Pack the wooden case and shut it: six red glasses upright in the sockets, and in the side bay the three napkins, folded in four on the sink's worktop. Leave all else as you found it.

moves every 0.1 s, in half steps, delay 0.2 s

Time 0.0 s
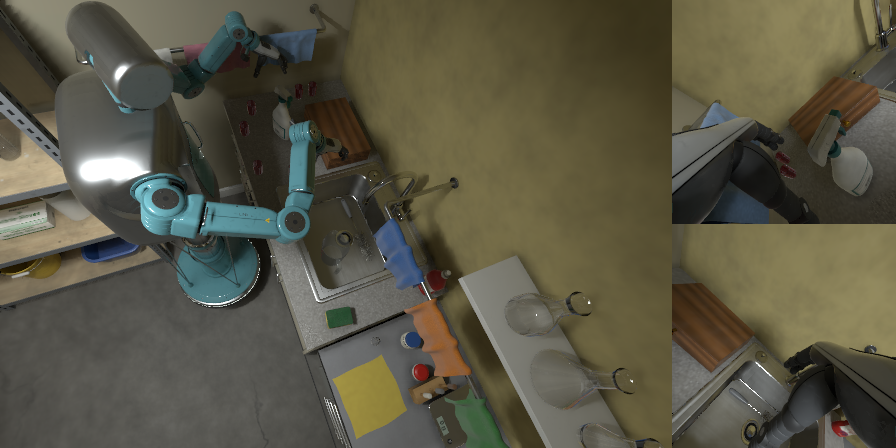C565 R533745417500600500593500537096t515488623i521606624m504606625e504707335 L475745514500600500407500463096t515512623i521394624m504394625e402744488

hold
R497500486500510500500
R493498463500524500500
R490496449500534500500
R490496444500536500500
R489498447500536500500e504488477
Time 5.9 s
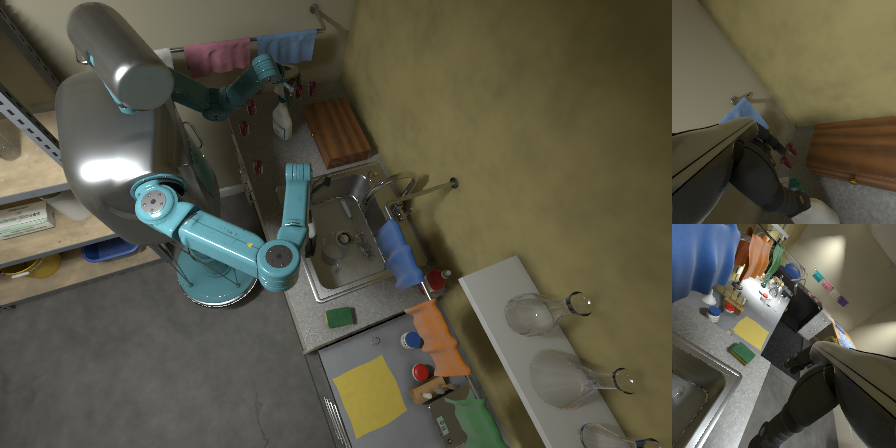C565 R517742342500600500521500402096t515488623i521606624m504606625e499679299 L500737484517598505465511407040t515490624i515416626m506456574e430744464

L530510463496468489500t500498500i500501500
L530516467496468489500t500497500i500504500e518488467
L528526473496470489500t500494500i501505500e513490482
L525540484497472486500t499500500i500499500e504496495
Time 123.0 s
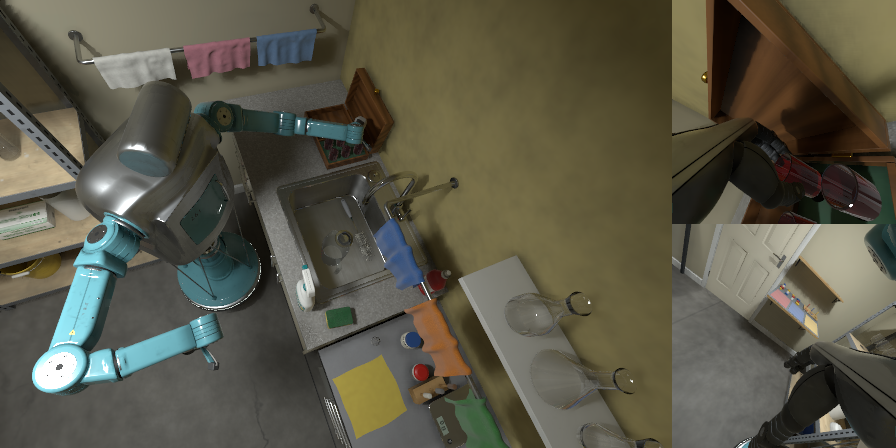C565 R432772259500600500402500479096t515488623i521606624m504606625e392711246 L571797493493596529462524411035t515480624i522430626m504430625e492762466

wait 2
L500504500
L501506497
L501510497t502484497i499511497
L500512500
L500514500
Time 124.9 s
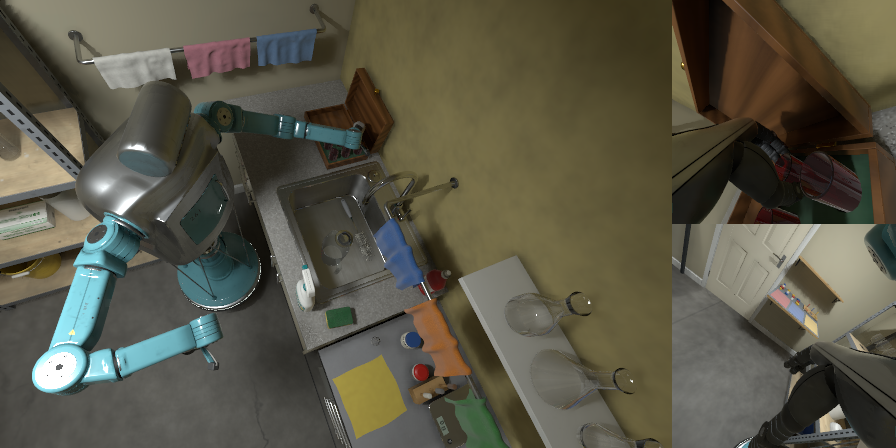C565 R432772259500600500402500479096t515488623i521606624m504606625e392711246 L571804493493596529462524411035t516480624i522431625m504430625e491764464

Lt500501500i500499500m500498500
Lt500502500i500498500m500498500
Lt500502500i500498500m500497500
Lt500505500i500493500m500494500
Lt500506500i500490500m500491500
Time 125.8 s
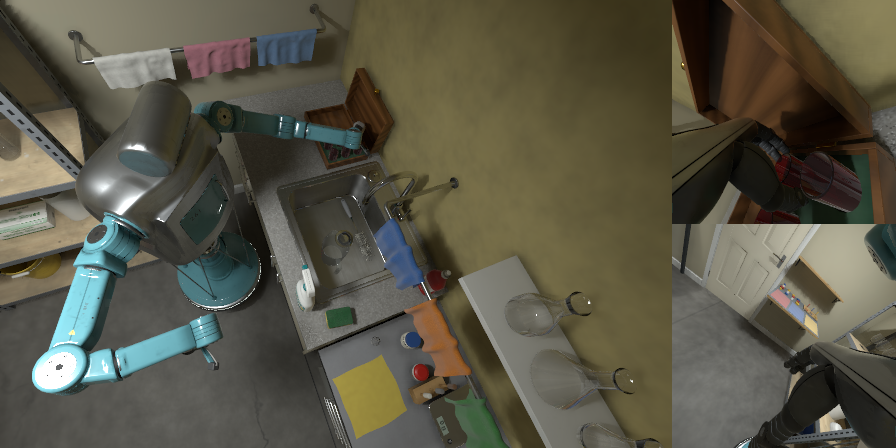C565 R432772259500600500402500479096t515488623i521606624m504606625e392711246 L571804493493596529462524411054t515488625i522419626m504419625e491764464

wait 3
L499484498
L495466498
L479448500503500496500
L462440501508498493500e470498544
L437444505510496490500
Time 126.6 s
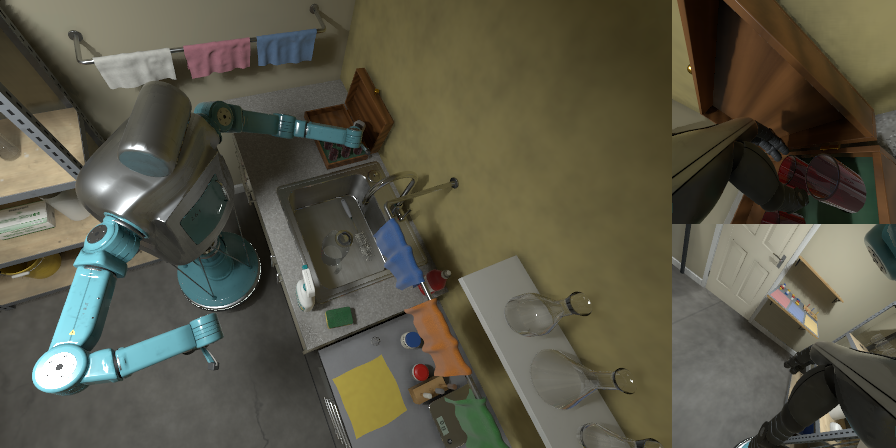C565 R432772259500600500402500479096t515488623i521606624m504606625e392711246 L570801493493596529462524411054t515488625i521419626m504419625e491763465

L416454510516494487500
L406460516519492485500
L404462517521490484500
L406468520524490485500
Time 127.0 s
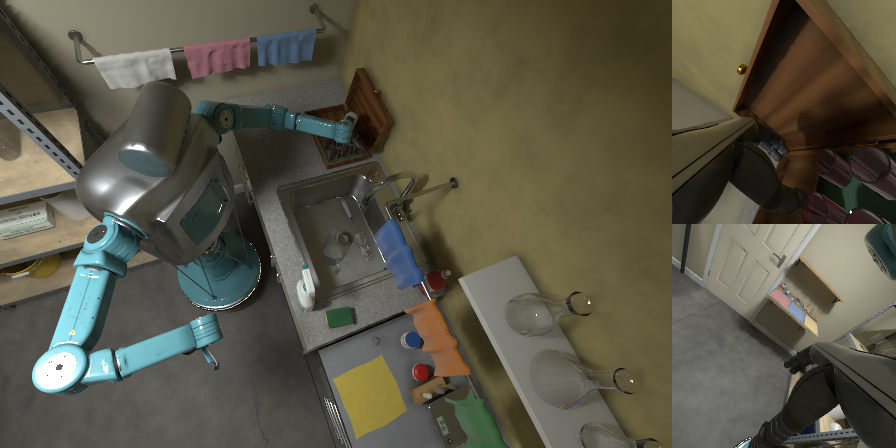C565 R432772259500600500402500479096t515488623i521606624m504606625e392711246 L558789494500593536466534412054t515488625i521419626m504419625e481764477

L411474522527490487500e430516527
L417478523530488488500e431540499
L423482522528486489500e434546488
L434484521524488489500e442532491
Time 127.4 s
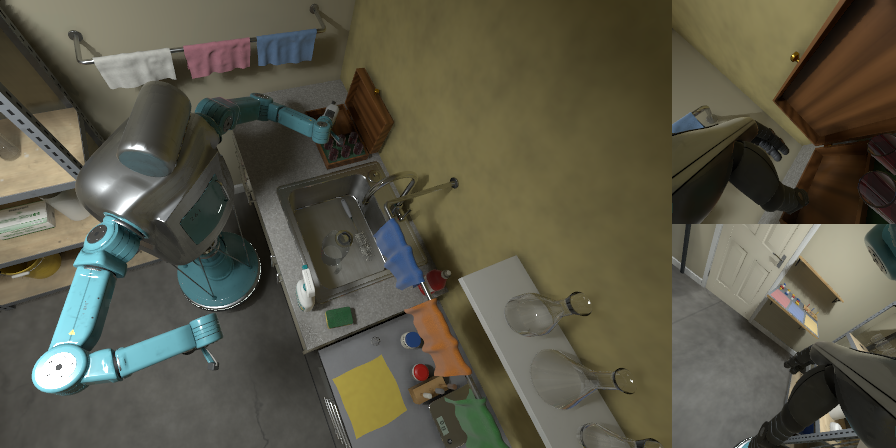C565 R432772259500600500402500479096t515488623i521606624m504606625e392711246 L539782499508585551476552418054t515488625i521419626m504419625e465765486

L446488518520490491500e452520497
L459490513517492493500e464514497
L471494509511494496500e475512496
L485496506506498499500
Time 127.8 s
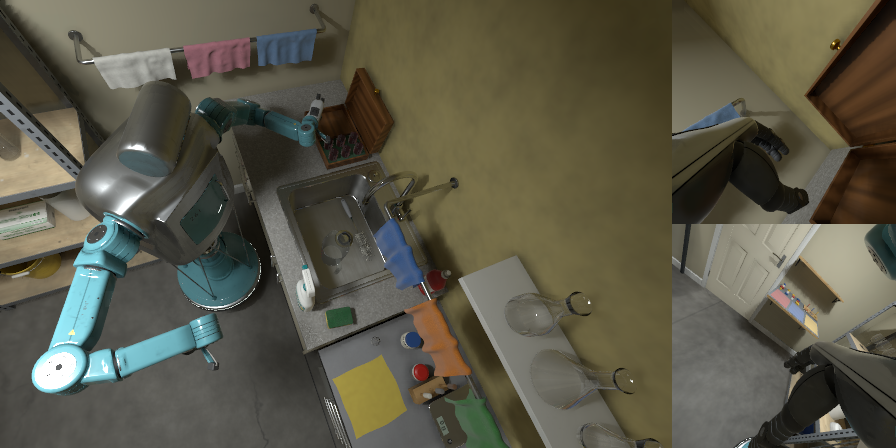C565 R432772259500600500402500479096t515488623i521606624m504606625e392711246 L525778503511575566487567427054t515488625i521419626m504419625e453772485

hold
hold
hold
R503504501500506496500m500499500 L505498493502504499500e499506494
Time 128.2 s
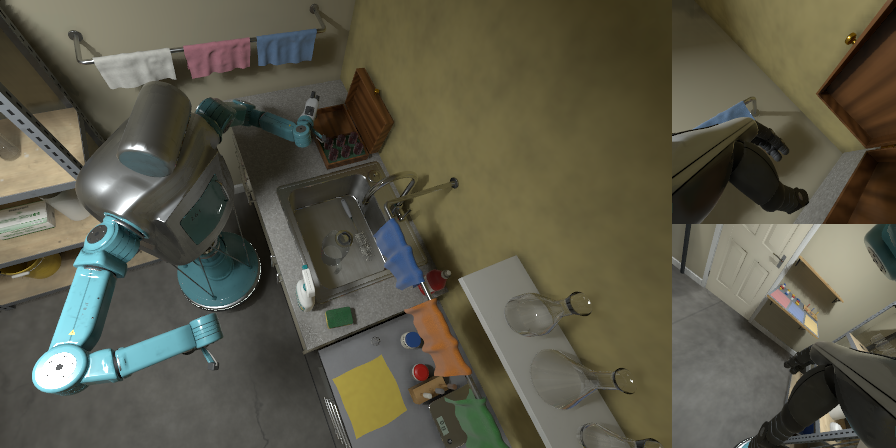C565 R432772259500600500402500479096t515488623i521606624m504606625e392711246 L522777505511571570490571430054t515488625i521419626m504419625e449774485

R507508501501512493500m500499500 L509496488503508498500t500499500i500501500e496512489
R513514499499516489500t500506502i500496501m500498500 L513494482504512495500e494516485
R519518501498522485500t500502501i500498501m500498500 L517492477504516495500e492520482
R522522502499528482500t500508502i500495501m500496500 L522490474507520496500m500501500e490522478
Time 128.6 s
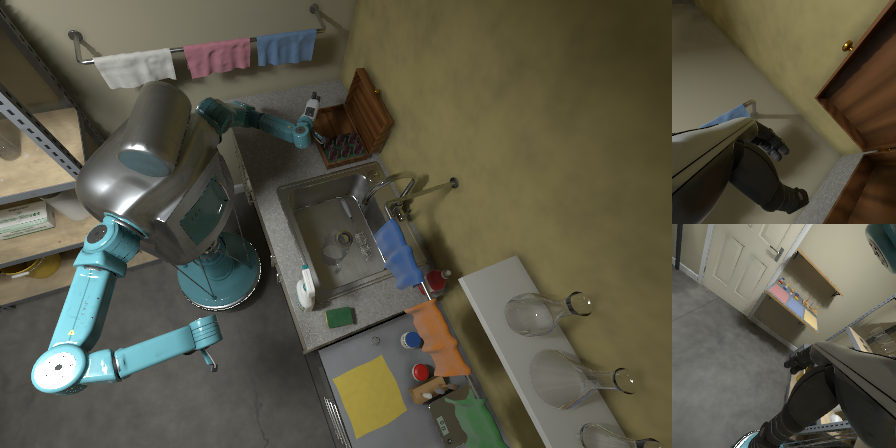C565 R433773259504600500401504484096t515488623i521606624m504606625e391711246 L523776503514569571488572432054t515488625i521419626m504419625e449775483

R522524502500530479500t500512502i500492502m500493500 L523488471508520493500m501500500e489520476
R523524504500530479500t500501500i500498500m500499500 L524488469508522493500t500495500i500503500m500501500e487518477
R524524503499530478500t500499500i500500499m500498500 L527486467508526493500t500498500i500501500m500501500e487516480
R524524503499532478500t500499500i500499500m500499500 L529486466508526493500t500495500i500503500m500502500
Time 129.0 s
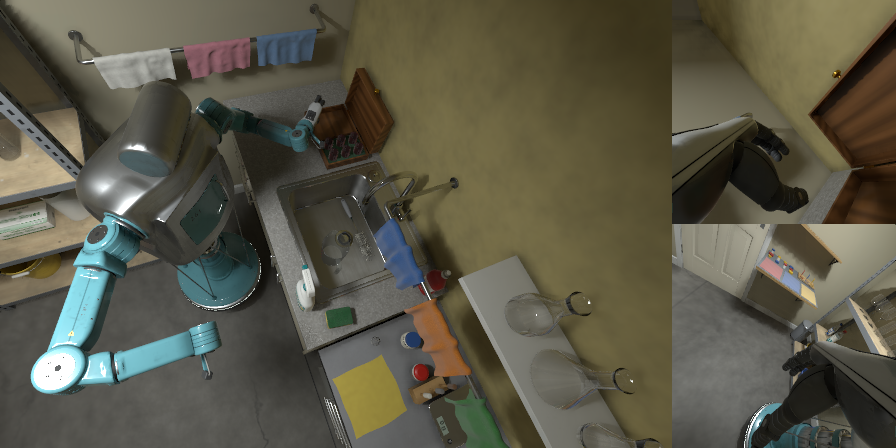C565 R438778260517599497402517504087t515497625i521598626m504600625e390712246 L528774497526565571482576437053t515487625i521420626m504419625e447779479

R523524504498532480500t500498500i500500499 L528486464510526492500t500501500i500500499
R517522502498532485500t500502501i500496501m500498500 L526486465510526492500
R513516502499534489500t500513502i500490501m500495500 L527486467508526493500t500501500m500501500
R505512502499536494500t500501499i500499500m500498500 L528486468508526493500
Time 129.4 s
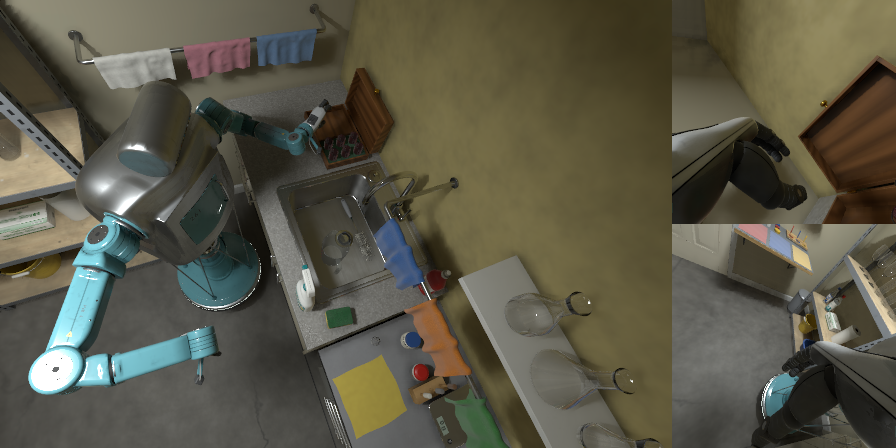C565 R444783260529595490409531526088t515495625i521598626m504599625e388714245 L534770490542559569474580446048t516484625i521422625m504421625e445781477

R501510502501538497500t500506501i500494500m500496500 L529488466508526493500
R499510503502538499500t500491498i500505499m500501500 L527486467510526492500t500495499i500503500m500501500e502484520
R499510503500536500500t500497499i500501500m500499500 L527486467510526492500t500499500i500501501e503482521
R501508502500536500500t500507500i500496500m500496500 L527486467508526493500t500496500i500502501m500502500e503482519
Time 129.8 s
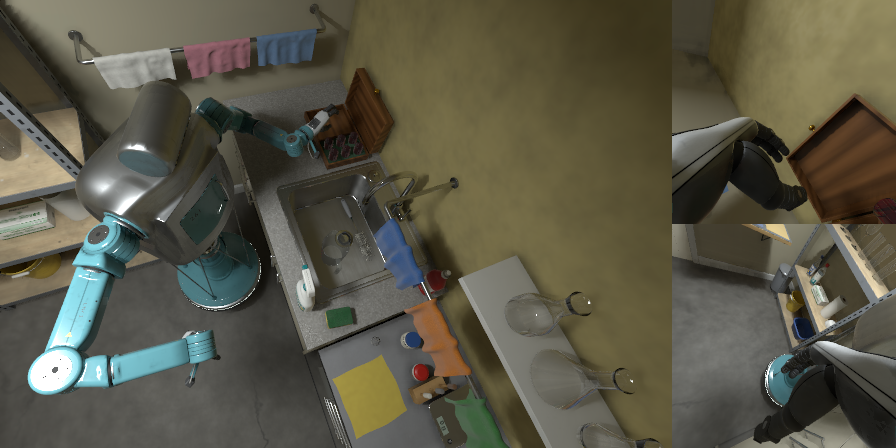C565 R445785260529594482420534549078t515501626i521592626m504595625e387716245 L541767482557553563469585457049t515485625i521421625m504421625e445779480

R500508500500536500500t500498499i500499500m500498500 L527486467508526493500t500501500i500499500m499500500
R500510500500538500500t500499499i500502499 L524486461508526493500i500501500m500501500
R500510500500538500500t500506500i500496500m500496500 L520488457507526492500
R500508500500536500500t500499499i500500499m500499500 L512488452504526491500
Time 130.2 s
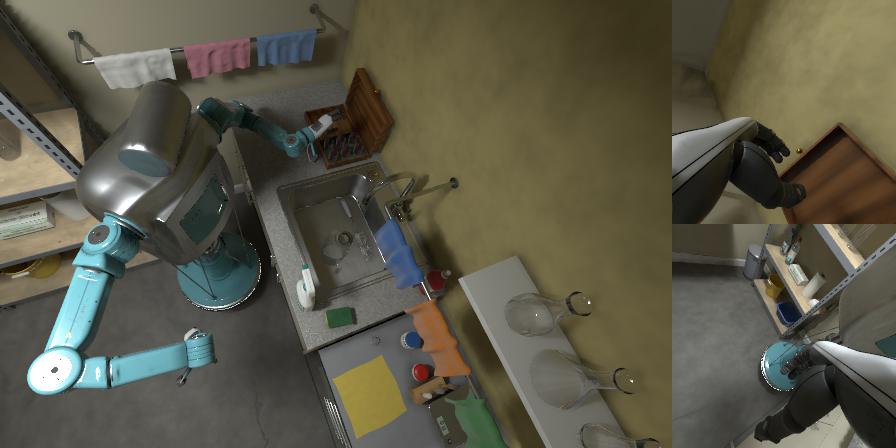C565 R445787260523594475436534569076t515501625i521591626m504593625e386717245 L547764475571546554466589468044t516482624i521423625m504423625e446775483

R501508502502536499500t500503500i500497500m500498500 L506488449504526491500t500499500
R502506503503536501500t501513500i500491500m500495500 L499488441504526491500t500499500e499490510
R507506505504536500500t500501500i500499500m500499500 L494490435503526489500i500501500e499492507
R512504509509536500500t500501500i500499500m500499500 L490490432501526490500m500501500e499496503
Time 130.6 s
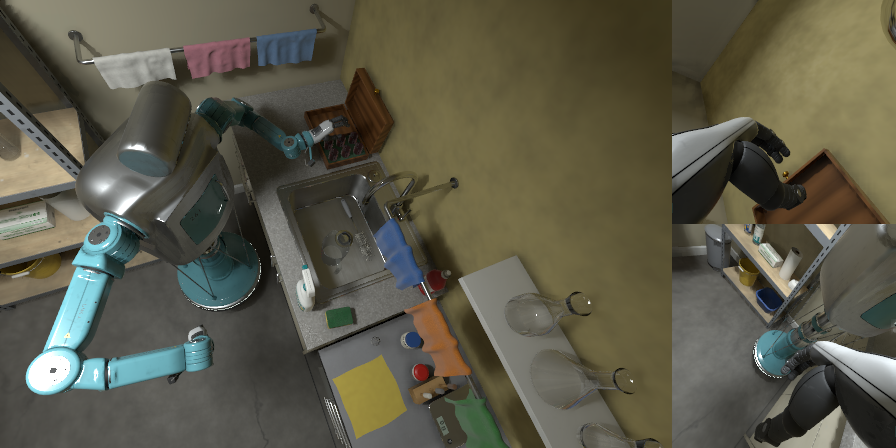C565 R445789260516594470457534584074t515502625i521590625m504591625e384718245 L550761464582539541467592478045t515483624i521423626m504423625e446774485

R516502512513536499500i500504500 L490490432501526490500m500499500e501500502
R518500513515534498500t500498499 L490490432503526489500m500501500
R519500514515534498500t500500499i500501500m500499500e503496498 L492490431503528489500i500501500m500500501
R518498515513534499500t500504500i500496500m500498500 L492490431502528492500t500499500m500501500
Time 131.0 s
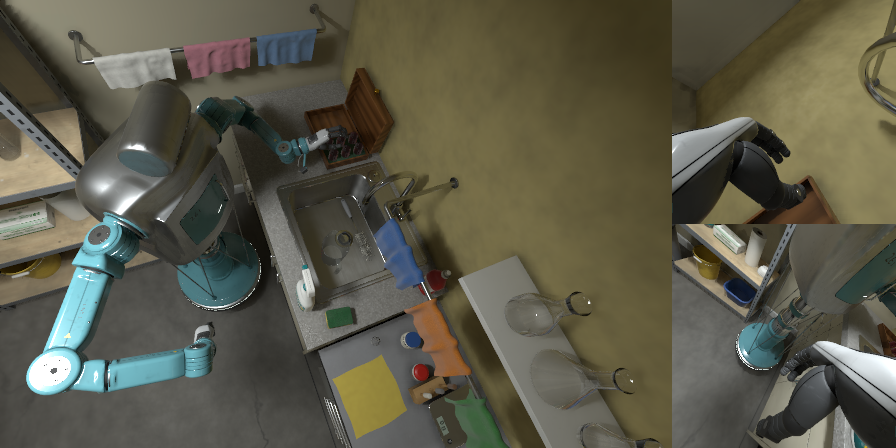C565 R447790262508596474481527594069t515505625i521588626m504589625e384718245 L548759449591532525471594485044t515483624i521424626m504423625e446773486

R518498515513534499500t500502500i500499500 L493490433502526492500t499500500
R517500514515534498500t500506500i500497500m500498500 L493490433501526490500t500499500m500501500
R517500514515534498500t500501500i500499500m500498500 L493492433501526490500t499500500e516500496
R517500514515534498500t500504500i500497500 L491492434501526490500t500496500i500503500m500502500e520500498
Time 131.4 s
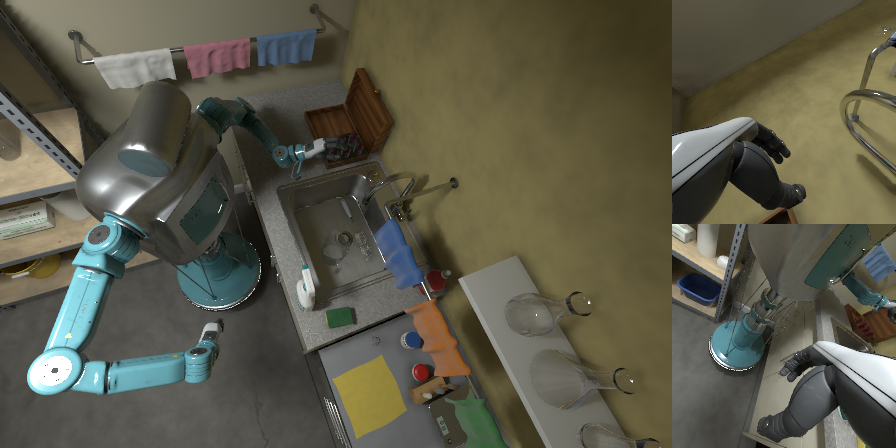C565 R451790266502598482506518598065t515507624i521587626m504588625e385718245 L547756434596525508475597493043t515482624i521425626m504424625e447774485

R518500515513534499500t500499500i500499500m500498500 L490490432501526490500t500500501i500501500m500501500e520502496
R518500515513534499500 L489490431501528490500t500499500
R518498513514534497500t500499500i500499500m500498500 L487490432501526490500m500501500
R524496505515532494500t500504500i500498500m500499500 L479494434501524490500
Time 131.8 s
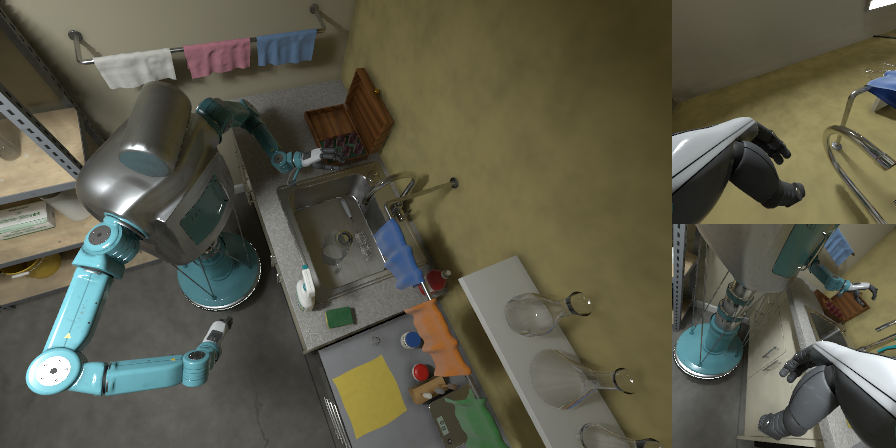C565 R454790269500600492531508595060t515510624i521585626m504586625e383719246 L545754418598518490481598498040t515481625i521427626m504425625e451774483

R529492498516532491500t500501500m500498500 L473494435501524493500t500499500
R536486491516532487500t500507500i500496500m500498500 L467496436499522494500
R541482487515530482500t499500500i500499500 L461496437499520494500i500501500
R540480482515528482500 L459496438499520494500t500499500m500501500
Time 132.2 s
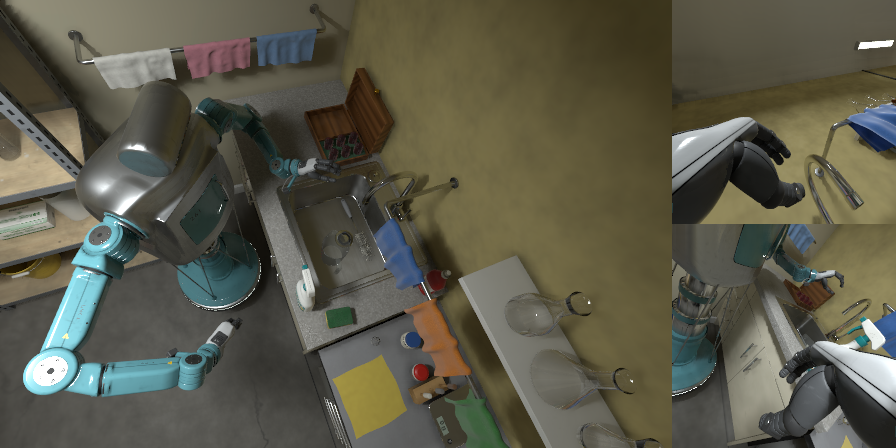C565 R460788270504600503553495585057t515511624i521583626m504584625e381720246 L540752404595512473487599501039t515480624i521426626m504426625e454777480

R542480481515528482500t500499500i500499500 L459496438499520494500
R542480481515530482500i500499500m500499500 L459496438499520494500t500499500
R542482481515530482500m500498500 L460498440499520494500i500501500
R541482484514530481500t500505500i500497500 L462498443499520494500t500499500m500501500
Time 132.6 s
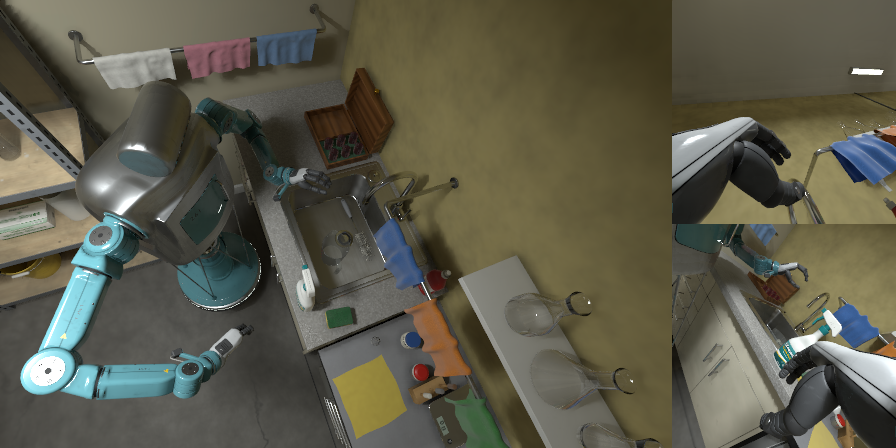C565 R470784267518598512568479570055t515512624i521581626m504583625e380721246 L531751390591508460492600501038t515480624i521427626m504427625e454780476

R541482484514530481500t500501500i500499500m500498500 L465498446497518495500
R540482485515528482500t500506500i500496500m500498500 L469498453497516495500t500499500
R537484484515524485500t500499500i500500499m500499500 L472498458500512496500
R532486487511522487500i500501500m500499500 L478498464500510496500
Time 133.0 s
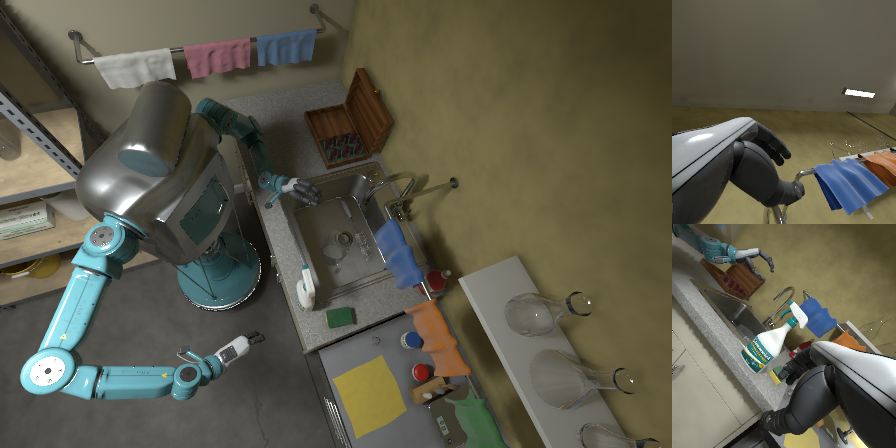C565 R479780264534593517577462551051t515515624i521579626m504581625e379722246 L523751378585503448496600501036t515479624i521428626m504428625e456783471

R525488491508518489500t500498500i500502500 L481498469499510498500t500499500i500501500
R518492495507514492500 L485498476499510498500
R513494495506510494500 L488498482
L494500490
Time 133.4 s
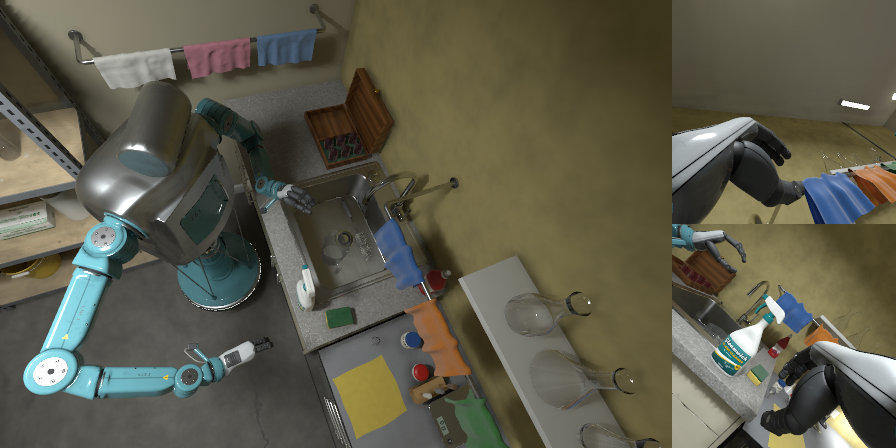C565 R486777261544588519580452536050t515514624i521580625m504580625e379723246 L518750370581501442499600500035t515478624i521428626m504428625e457785467

R503498498499502498500 L497500495500502500500
hold
hold
hold
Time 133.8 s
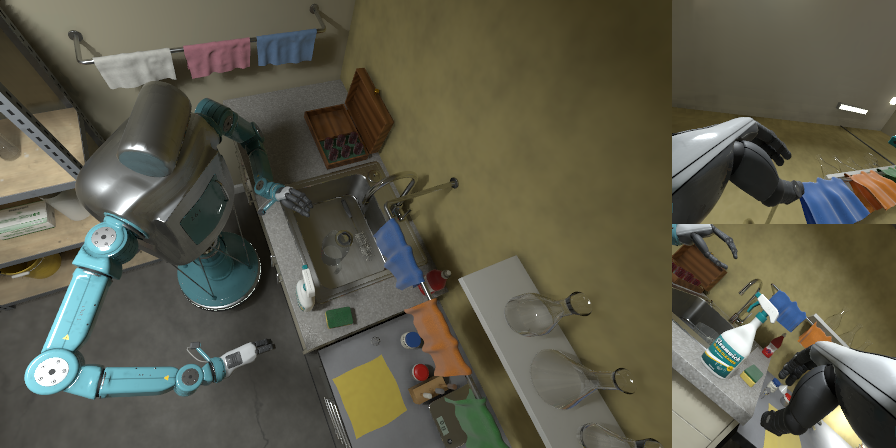C565 R487776261546587518580450532050t515514624i521580625m504580625e379724246 L517750368580501440499600500034t515478625i521429625m504428625e457786466

hold
Re497508502
hold
Re495516503
R501498502
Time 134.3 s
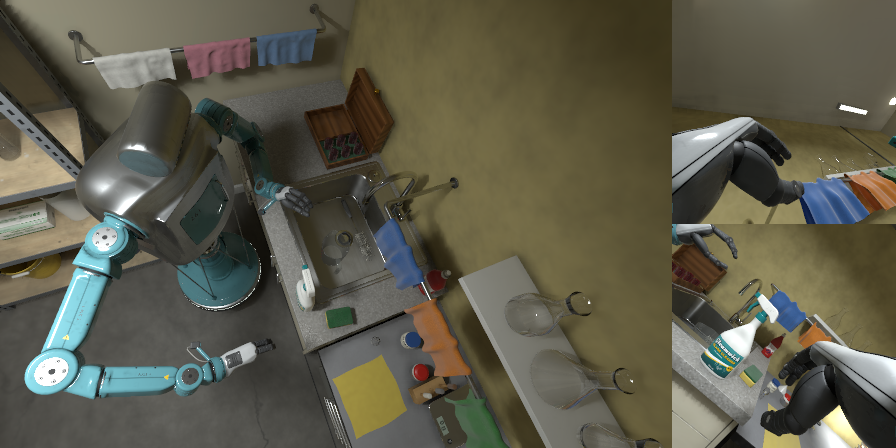C565 R487776261546587518580450532050t515514624i521580625m504580625e379724246 L517750368580501440499600500034t515478625i521429625m504428625e458785466

Re493520504
hold
Re493522504
hold
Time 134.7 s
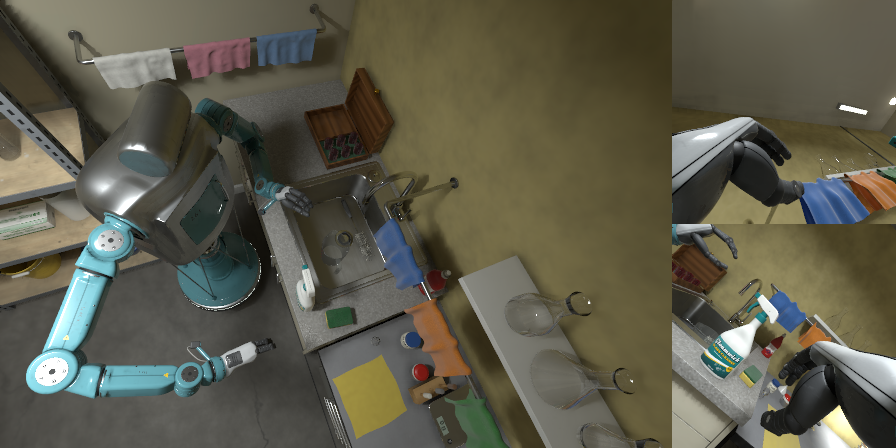C565 R487776261546587518581450532050t515514624i521580625m504580625e378727246 L517750368580500440499600500034t515478625i521429625m504428625e458785466

Re493520504
hold
Re496522505
Re494526506
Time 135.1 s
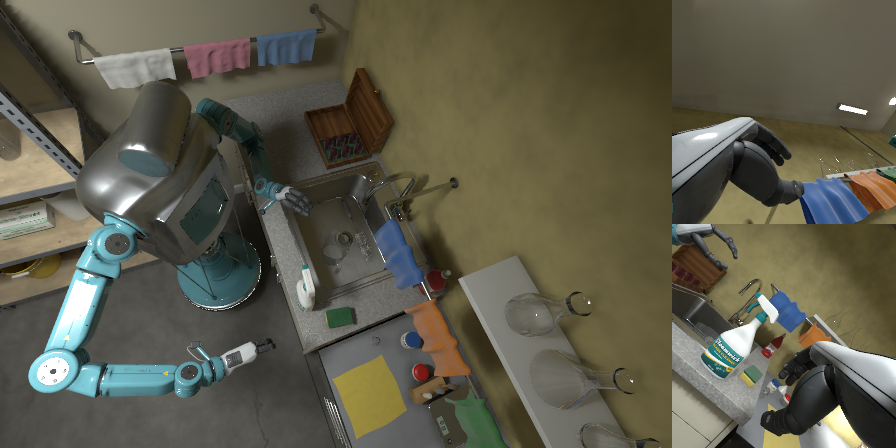C565 R487776261546587518580450532050t515514624i521580625m504580625e377731247 L517750368580501440499600500034t515478625i521429625m504428625e458785466

Re497530506
Re497530506
Re498534508
Re499538510
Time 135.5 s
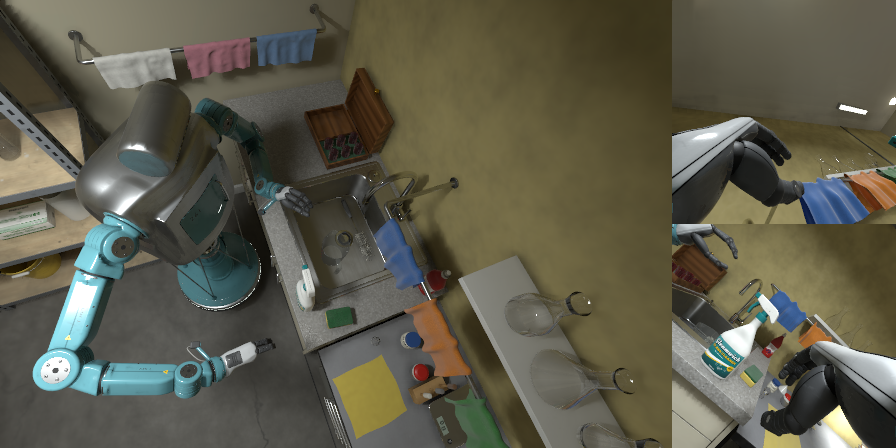C565 R487776261546587518580450532050t515514624i521580625m504580625e376736248 L517750368580501440499600500034t515478625i521429625m504428625e457785466

Re499544514
Re501550518
Re504556520
Re509562525
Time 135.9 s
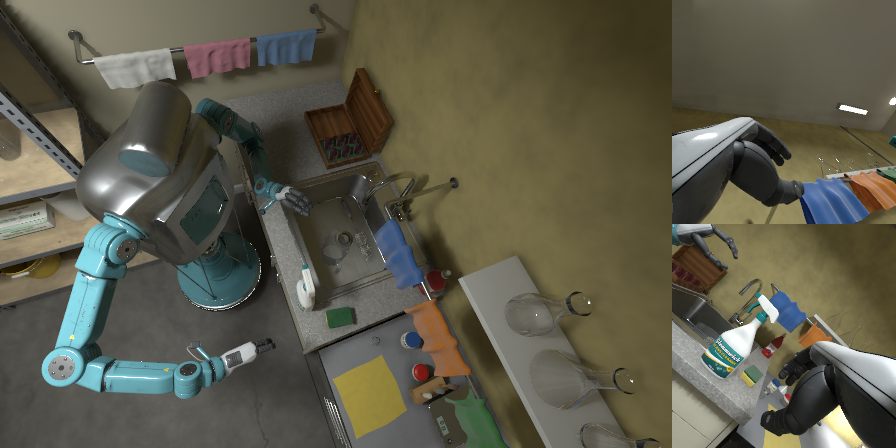C565 R487776261546587518580450532050t515514624i521580625m504580625e376744250 L517750368580500440499600500034t515478625i521429625m504428625e457786466

Re510552522
hold
R500500500
hold
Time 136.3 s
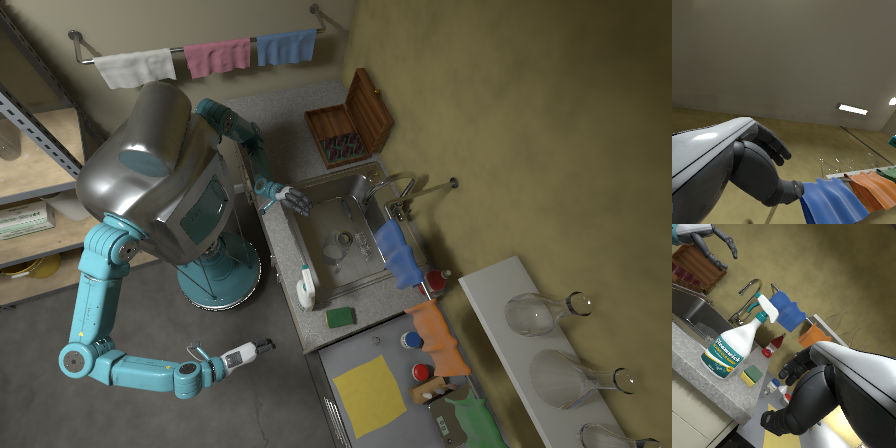C565 R487776261546587518580450532050t515514624i521580625m504580625e377756255 L517750368580501440499600500034t515478625i521429625m504428625e458786466

hold
R497494504503500494500i500499500
R496486509505502488500t500501500
R494478515505502481500m500499500
R495472519509504475500
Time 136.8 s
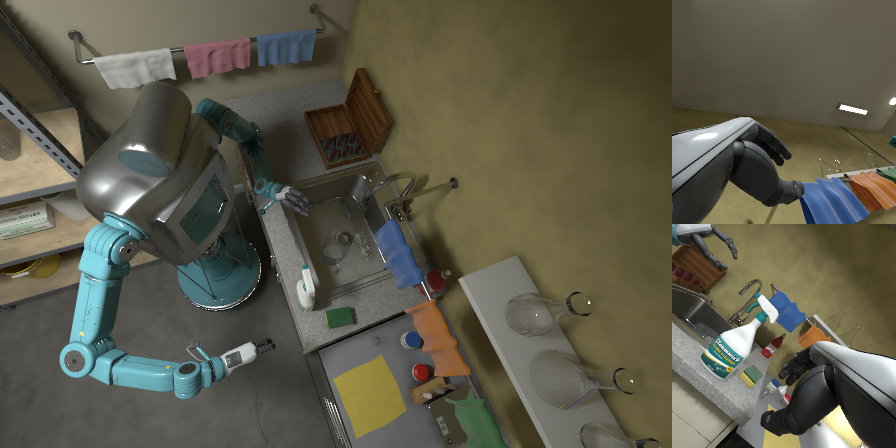C565 R487776261548586519580449532050t515514624i521580625m504580625e377757256 L517750368580501440499600500034t515478625i521429625m504428625e458786466

R494468522510504469500i500499500
R492464523511506466500
R490462524511506466500m500499500
R490462524513506465500
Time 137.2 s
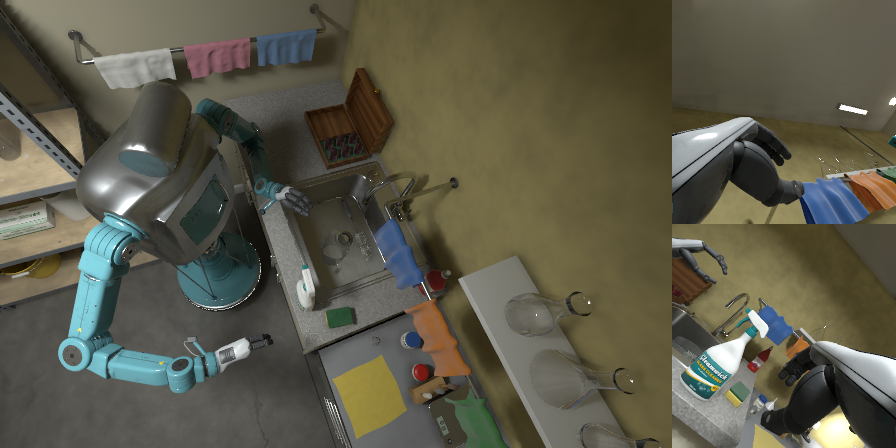C565 R486770265562575522570434526049t515515624i521579625m504579625e372762260 L517750368580501440499600500034t515478625i521429625m504428625e458786466

R491464525513504465500t500501500i500499500
R493464524513504465500
R493464524513506465500t500505500i500497500m500498500
R494464526513506465500t500501500i500499500m500499500
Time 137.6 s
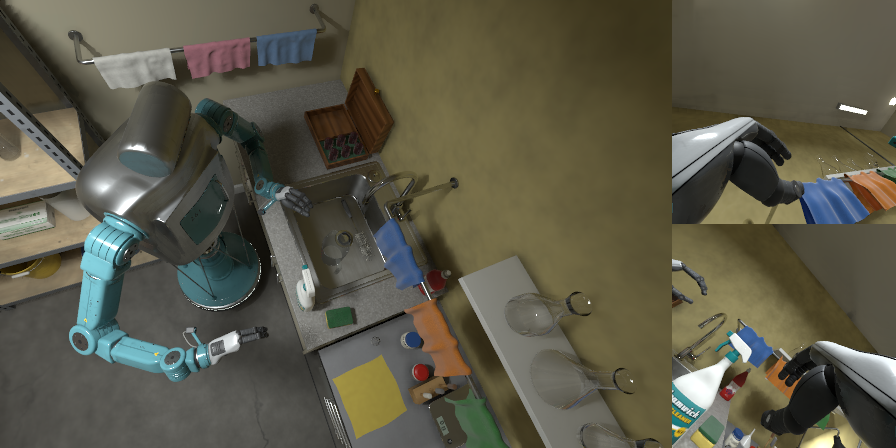C565 R485761270580555525552416517048t515515624i521578625m504578625e370774271 L517750368580501440499600500034t515478625i521429625m504428625e458786466

R494464526510506465500
R493466529508508466500t500500499i500499500
R492472539508512468500t500501500m500499500e529546598
R491478551504518470500t500502500i500498500m500498500e523540611
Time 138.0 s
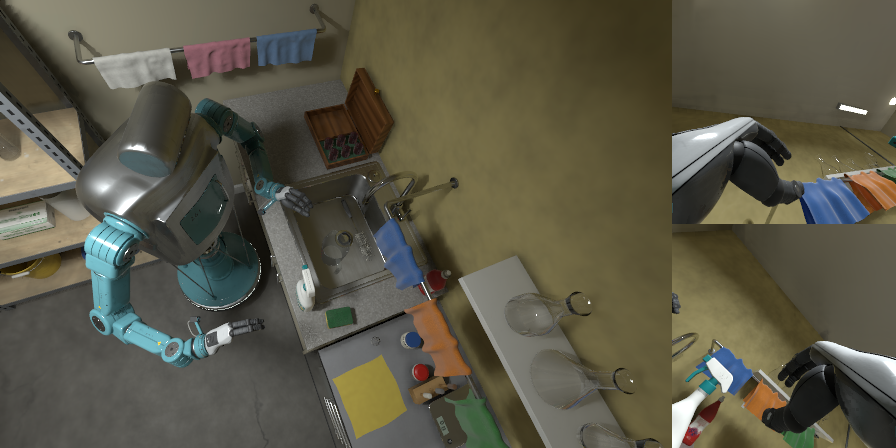C565 R484752275592531525530405508044t515517625i521577625m504577625e373786286 L517750368580501440499600500034t515478625i521429625m504428625e458786466

R492484559501522472500t500506499i500496499m500497499e509528612
R492490564498526476500t500501500i500498500m500498500e498516608
R491494567498528476500t500506499i500496499m500498499e497508614
R491494562497526479500t501513498i500491499m500495499e500502607
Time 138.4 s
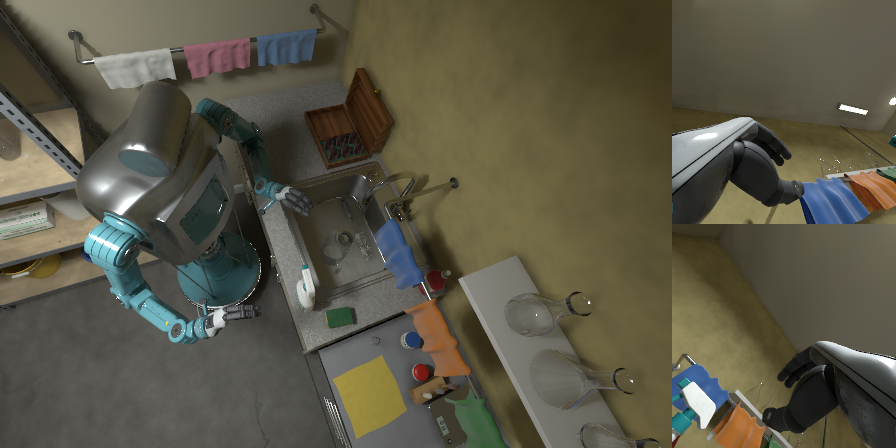C565 R482746285599509513509400503041t515519624i521575625m504575625e377794308 L517750368580501440499600500034t515478625i521429625m504428625e457785466

R494494538497516486500t500502500i500498500m500499500e489498547
Rt500496501i500503501e474496478 L500500500
R500500500e469494444 L499500498
R502502499500500500500e472494445
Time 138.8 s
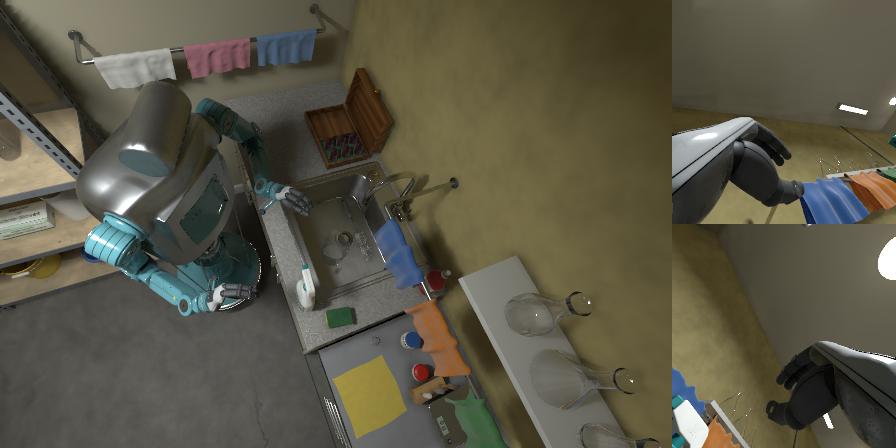C565 R481744296600494496495400504026t516529623i521568624m504571624e376795327 L517750368580500440499600500034t515478625i521429625m504428625e457786466

Re476492449
Re481492453
Re483492457
Re486490458
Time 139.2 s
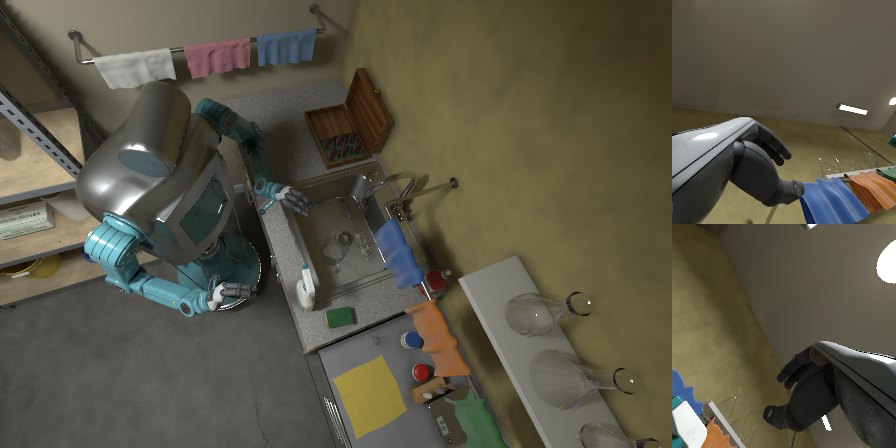C565 R481744296600494496494400504037t515521624i521573626m504573625e371794316 L517750368580500440499600500034t515478625i521429625m504428625e457785466

Re487490459
Re488488461
Rt500501500i500499500m500499500e490488462
R497498515499506494500
